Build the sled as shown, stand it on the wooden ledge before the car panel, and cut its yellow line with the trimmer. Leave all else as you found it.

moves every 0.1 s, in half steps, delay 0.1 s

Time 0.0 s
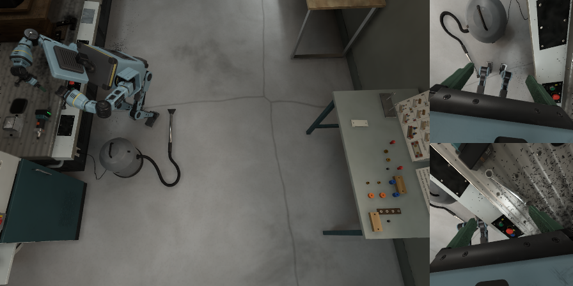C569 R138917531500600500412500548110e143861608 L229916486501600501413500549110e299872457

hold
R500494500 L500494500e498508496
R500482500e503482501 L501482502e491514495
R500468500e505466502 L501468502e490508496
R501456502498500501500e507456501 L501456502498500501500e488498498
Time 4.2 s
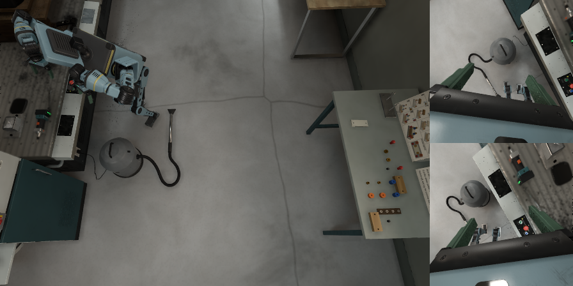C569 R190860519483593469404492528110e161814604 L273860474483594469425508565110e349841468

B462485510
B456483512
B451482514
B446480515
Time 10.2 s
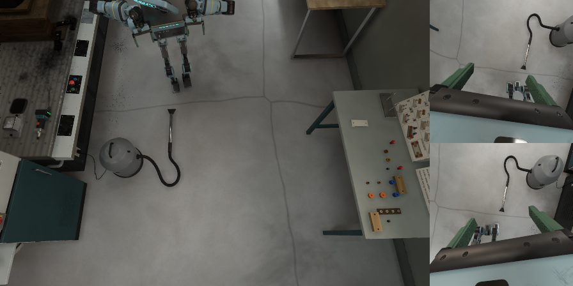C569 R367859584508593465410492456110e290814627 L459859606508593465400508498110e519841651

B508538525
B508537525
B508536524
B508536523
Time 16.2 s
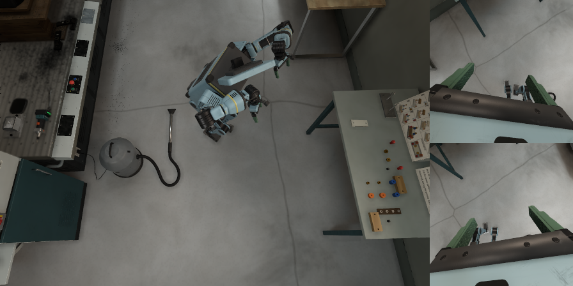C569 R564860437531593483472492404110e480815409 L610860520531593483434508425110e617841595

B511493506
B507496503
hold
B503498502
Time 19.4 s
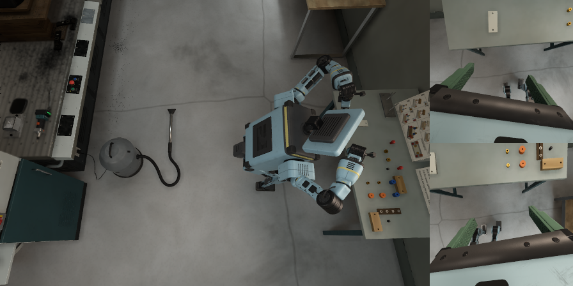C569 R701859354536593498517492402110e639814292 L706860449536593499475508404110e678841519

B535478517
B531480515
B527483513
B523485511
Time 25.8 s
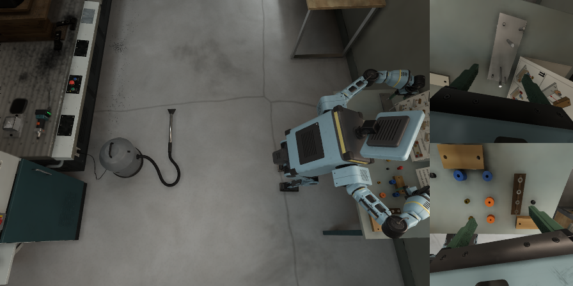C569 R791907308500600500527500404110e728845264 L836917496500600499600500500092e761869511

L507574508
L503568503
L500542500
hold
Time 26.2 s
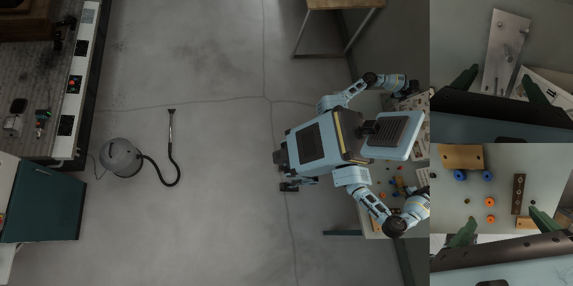C569 R791907308500600500527500404110e728845264 L838932498500600500600500500092e762877511

L500500500
hold
hold
L498510490500502500500
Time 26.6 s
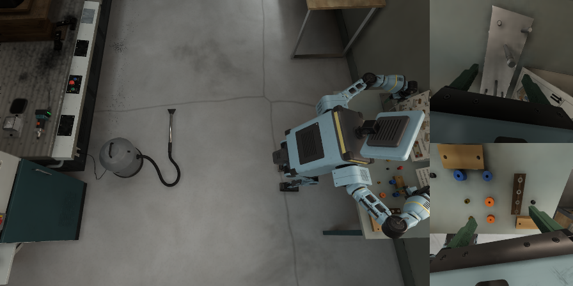C569 R791907308500600500527500404110e728845264 L838934498500600500600500500092e762877511

L495520483
L495528487
L498532496
L500534500
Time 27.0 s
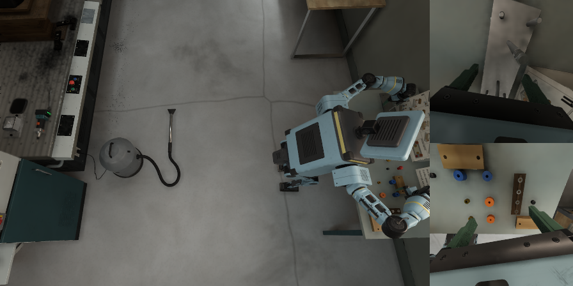C569 R791907308500600500527500404110e728845264 L837939495500600500600500499092e762879511

L500534500500502500500
L500524500
L500514500
L500506500
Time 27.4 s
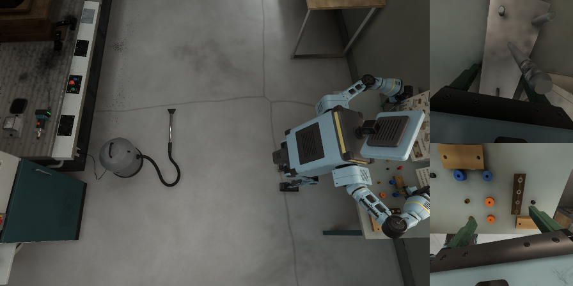C569 R791907308500600500527500404110e728845264 L837945495500600500600500498092e762882511

hold
L500500500500500500460
L500500500500500500460
L500500500500500500460
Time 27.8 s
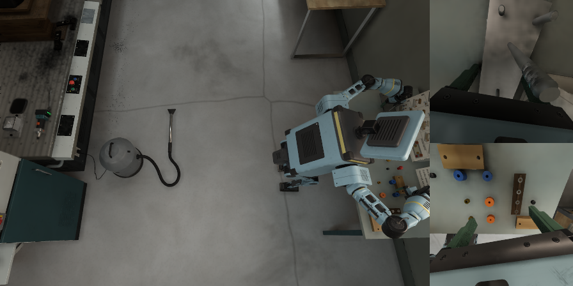C569 R791907308500600500527500404110e728845264 L837946495500600500600500498084e762883511

L500500500500500500460
L500498500500500500490
L500488500500500500490
L500472500500500500490
L500442500
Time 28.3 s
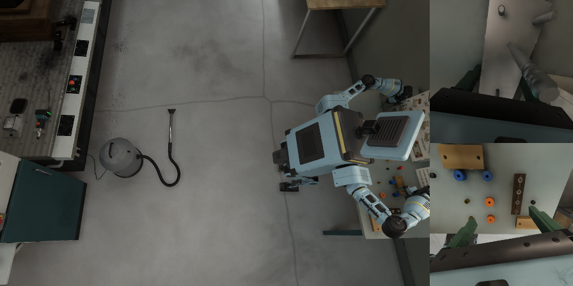C569 R791907308500600500527500404110e728845264 L837946495500600500600500498080e762883511

L501412497
L497404488e499454503
L492406475e498454501
L482430451502498499500e498466501
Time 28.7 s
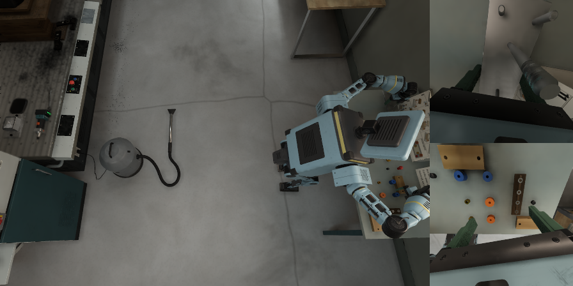C569 R791907308500600500527500404110e728846264 L837933495500600499600500498080e762877512

L472458425e495480504
L464484411e502494499
L466486410500500500500e506494493
L467484410e510492487
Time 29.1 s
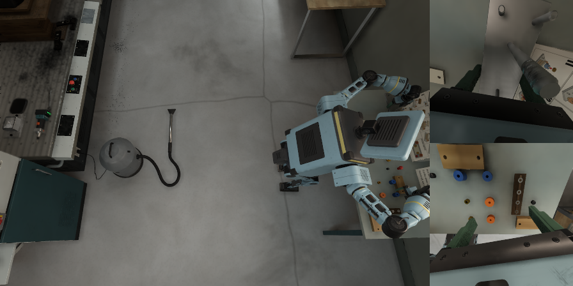C569 R791907308499600500527500404110e728846264 L831925481500600500600500499080e761873512

L466488410500500500500e511494485
L466488410e512494482
L466488410e516492476
L466488410500500500500e518488471
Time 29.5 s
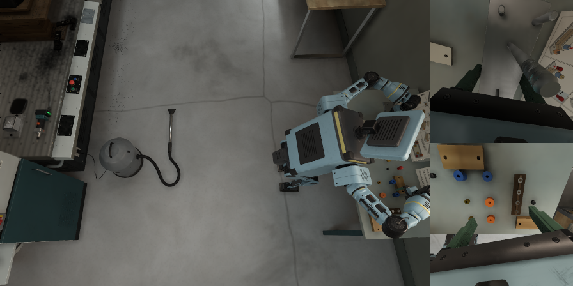C569 R791907308500600500527500404110e728846264 L824925461500600500600500500080e763872509

R497500499 L464488413e519490468
L464490413e521494466
L466490410500500500500e524492458
L466488410e523492456
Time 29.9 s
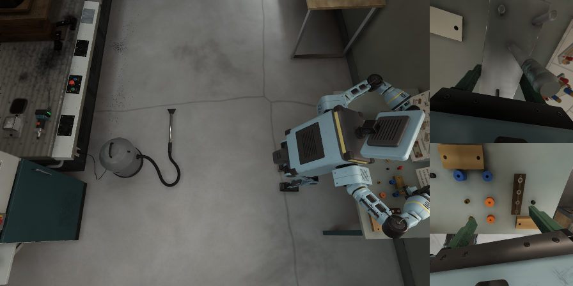C569 R791907308499600500527500404110e728845264 L816925442499600499600501501080e767871502

L466486412502500499500e524492449
L464490413e523490445
L464488413500500500500e522492443
L464490413500498500500e521494440
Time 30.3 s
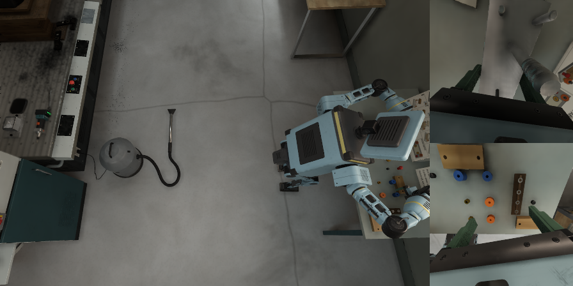C569 R791907308500600500527500404110e728845264 L809924423500600500600500502080e773870491

L464490413e518490434
L466484412e516486429
L467492419e514494429
L480492450e508496456
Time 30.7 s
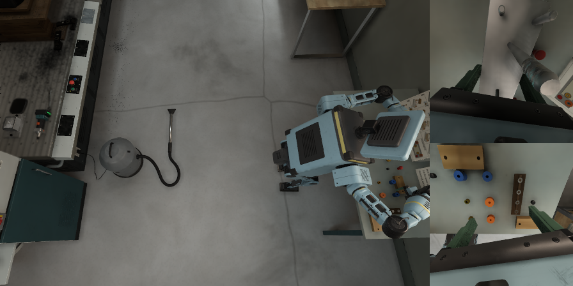C569 R791907308500600500527500404110e728845264 L801924403499600500600501503080e777870477

L492488486e502494484
L499486503e499490498
Le499494503
L500488500502500499500
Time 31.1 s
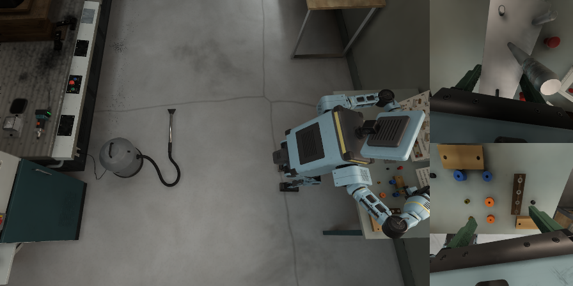C569 R791907308500600500527500404110e728845264 L798925397499600499600501503080e778870472

hold
B499499500
B493495500
B481487501
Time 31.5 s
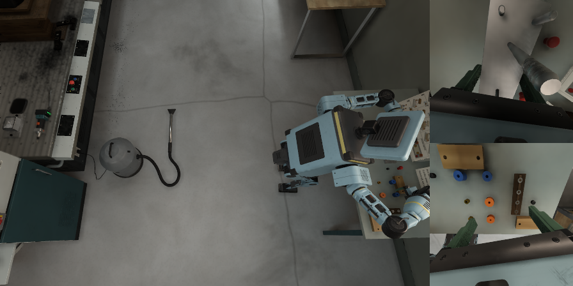C569 R791907308500600500527500404110e727846263 L798925397500600500600500503080e777870471

B470479501
B465475501
B465475501
L501490502 B472480501
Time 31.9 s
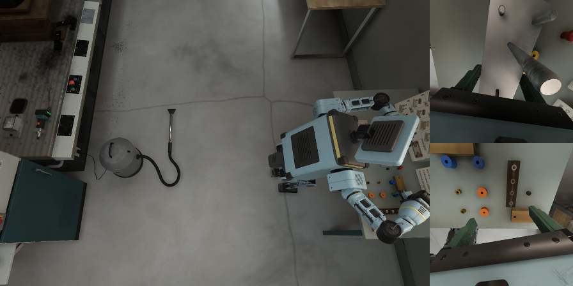C569 R780907300500600500527500404110e717846256 L787924389500600500600500503080e766870464

B484488501
hold
hold
hold
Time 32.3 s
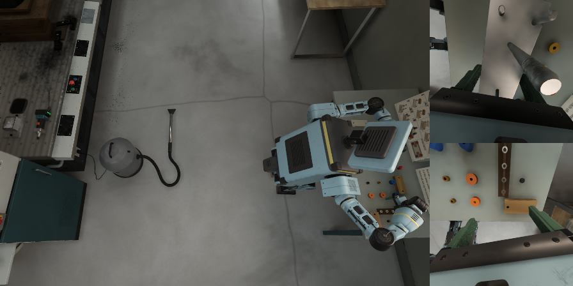C569 R771907293500600500527500404110e709846249 L778924382500600500600500503080e758870457

hold
hold
hold
hold
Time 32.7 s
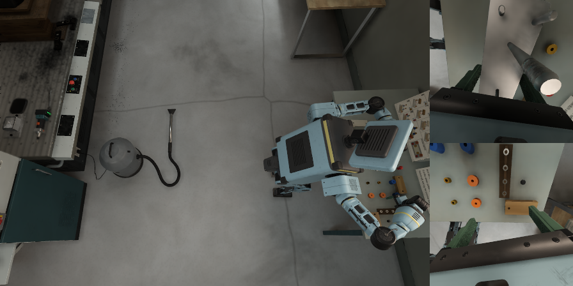C569 R772907294500600500527500404110e710846250 L779925383500600500600500503080e758870458

hold
hold
L497514499
L496538500
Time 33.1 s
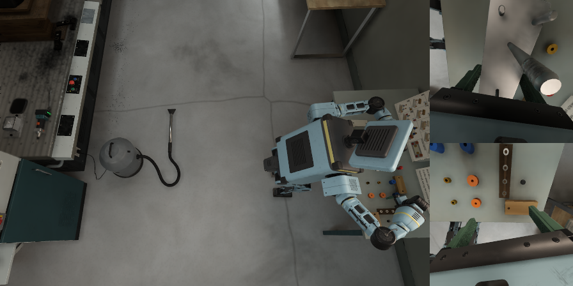C569 R772907294500600500527500404110e710846250 L779925383500600500600500503080e758870458

L496550502
L498546501
L496544502
L496538500502500499500
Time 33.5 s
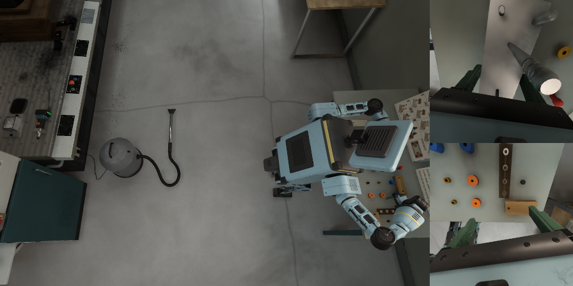C569 R772907294500600500527500404110e710846250 L779937383500600500600500503080e759876458

L497520499
L497506499
L498498501
L498500501
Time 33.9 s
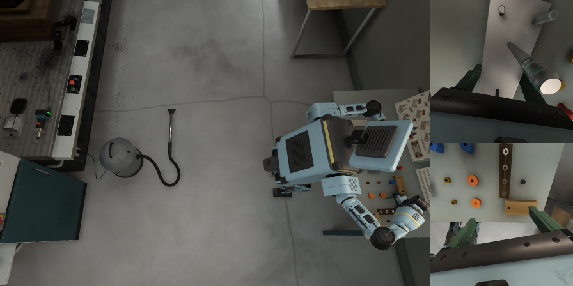C569 R772907294500600500527500404110e710846250 L778944383500600500600500503080e759880457

hold
hold
hold
L500504500497500499516
hold
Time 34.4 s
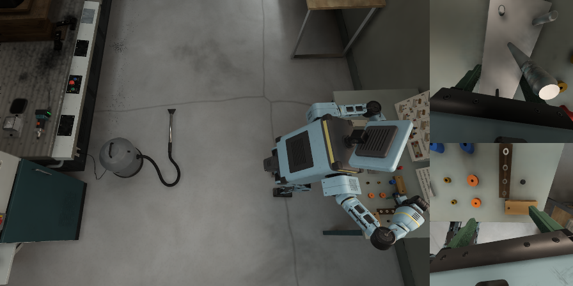C569 R772907294500600500527500404110e710846250 L778945383500600501600500503080e759881457

hold
L498502501
L498484501
L500454500
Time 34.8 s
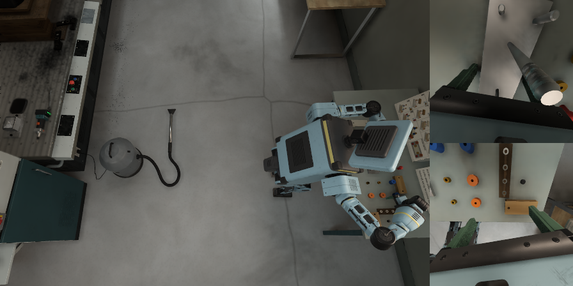C569 R772907294500600500527500404110e710846250 L778946383500600500600500503096e759881457

L500432500
L500428500
L500428500500500500460
L500428500500500500460
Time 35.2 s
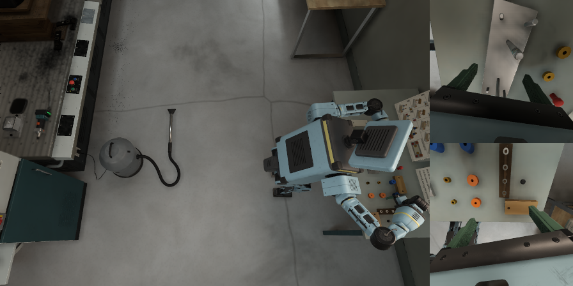C569 R772907294500600500527500404110e710846250 L778933383500600500600500503096e759875458

L500426500500500500460
L500426500501500502460e496456495
L497426493501498502466e495454487
L495424483501494502500
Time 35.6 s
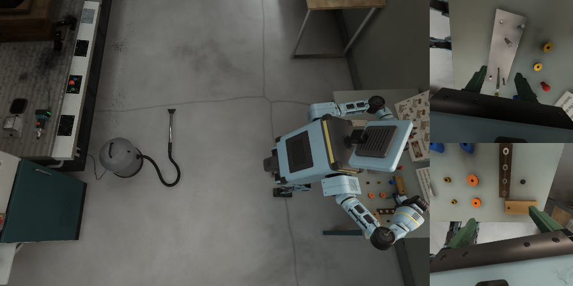C569 R772907294500600500527500404110e710846250 L778917383500600500600500503052e758866458

L493442477502484504500
L494470481502472506500
L493488483505466507500
L493496483506464508500
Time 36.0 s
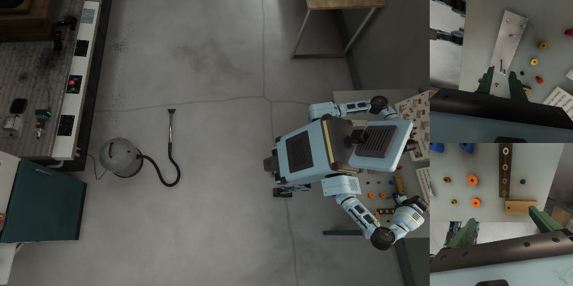C569 R772907294500600500527500404110e710845250 L777904379497600501599503515032e757859452

L492498481504464509500
L492500480503464507500
L491502478503464507500
L492504475503464507500
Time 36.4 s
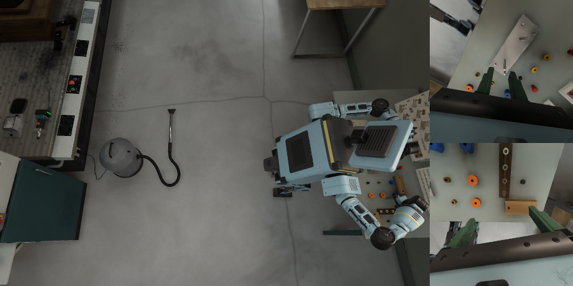C569 R772907294500600500527500404110e710845250 L775904375490599503591508542032e757858447

L491506473504464509500
L490506471506464508500
L491504473505464507500
L491504473503464507500
